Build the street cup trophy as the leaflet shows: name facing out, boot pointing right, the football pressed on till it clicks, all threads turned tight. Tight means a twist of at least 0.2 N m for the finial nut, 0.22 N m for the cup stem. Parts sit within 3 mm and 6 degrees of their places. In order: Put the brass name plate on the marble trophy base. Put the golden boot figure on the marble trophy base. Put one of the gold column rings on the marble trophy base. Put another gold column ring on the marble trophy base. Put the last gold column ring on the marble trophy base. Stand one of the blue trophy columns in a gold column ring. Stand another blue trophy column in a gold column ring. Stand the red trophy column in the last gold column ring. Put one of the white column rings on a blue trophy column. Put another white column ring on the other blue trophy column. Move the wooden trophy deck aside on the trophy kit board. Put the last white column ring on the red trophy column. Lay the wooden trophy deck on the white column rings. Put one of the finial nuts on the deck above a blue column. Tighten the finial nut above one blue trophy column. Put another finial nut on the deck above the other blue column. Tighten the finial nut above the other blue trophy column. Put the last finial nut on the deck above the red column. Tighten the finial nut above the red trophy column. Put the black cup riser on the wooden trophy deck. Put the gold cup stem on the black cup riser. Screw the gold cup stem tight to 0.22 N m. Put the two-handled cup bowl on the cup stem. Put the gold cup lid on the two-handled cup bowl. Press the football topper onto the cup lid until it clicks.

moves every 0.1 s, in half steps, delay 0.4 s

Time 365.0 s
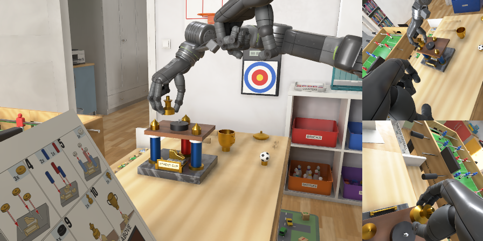C515 R497549474499600500413499451027t515525624i523567625m506567625r490543556l478542551e581503530 L531512397512599507554500416027t516483607i516424608m506456574r490460566l479461560e566496307

R502502498500498500500
hold
hold
R503504497
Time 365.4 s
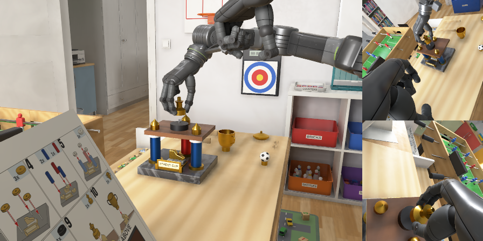C515 R500551476500600500415500447027t515525624i523567625m506567625r490543556l478542551e585505533 L531512397512599507554500416027t516483607i516424608m506456574r490460566l479461560e566496307

R501510496
R501512496
R501506496
R503504497
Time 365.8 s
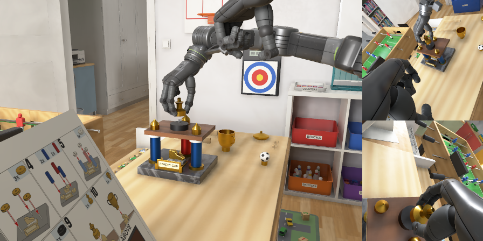C515 R500552475500600500416500446027t515525624i523567625m506567625r490543556l478542551e585505533 L531512397512599507554500416027t516483607i516424608m506456574r490460566l479461560e566496307

R502504498
R502504498
R502504498
R502502498
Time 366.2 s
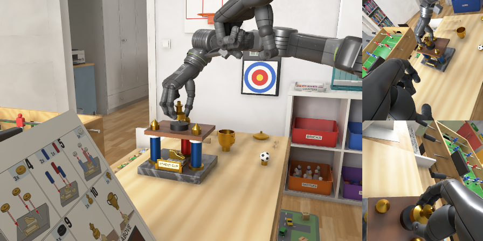C515 R500554475500600500416500446027t515525624i523567625m506567625r490543556l478542551e585506532 L531512397512599507554500416027t516483607i516424608m506456574r490460566l479461560e566496307

hold
hold
hold
R502500498
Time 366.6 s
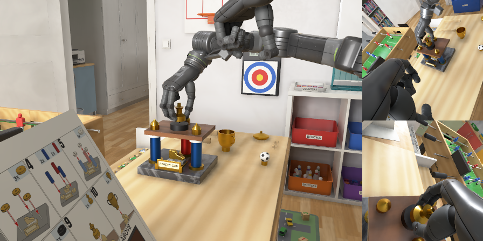C515 R500555475500600500416500446027t515525624i523567625m506567625r490543556l478542551e585506533 L531512397512599507554500416027t516483607i516424608m506456574r490460566l479461560e566496307

R502504498
R502504498
R502502498500506500500
R503500497500534500500
R503498497500566500500
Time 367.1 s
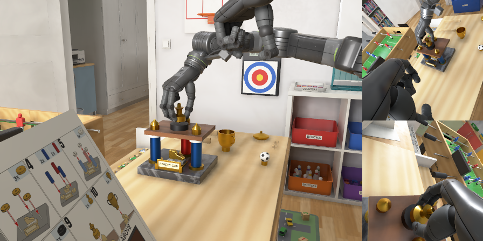C515 R500556475500600500416500446027t515525624i523567625m506567625r490543556l478542551e585506533 L531512397512599507554500416027t516483607i516424608m506456574r490460566l479461560e566496307

R503498497500588498500e483480486
R503498497500596498500
R501498496500600500500e455472463
R501498496500604500500
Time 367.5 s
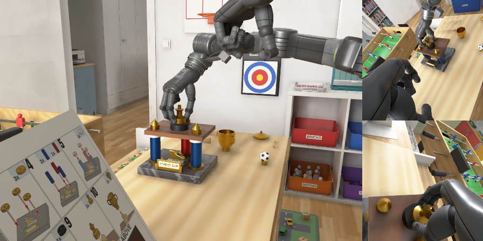C515 R500556475500600500407500464027t514525624i523567625m506567625r490543556l478542551e585506533 L531512397512599507554500416027t516483607i516424608m506456574r490460566l479461560e566495307

R502498498500606500500t504519495m500489496
R502498498500606498500e431476432
R503498497502604498500
R501498496502604498500
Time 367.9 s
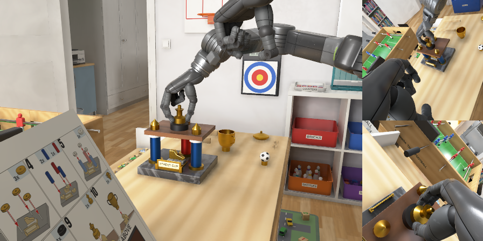C515 R500556475500600499404500528027t514525624i523567625m506567625r490543556l478542551e578501527 L531512397512599507554500416027t516483607i516424608m506456574r490460566l479461560e566496307

R501498496500606498500e438498421
R503498497500606498500e445486416
R503498497500582498500e464476433
hold
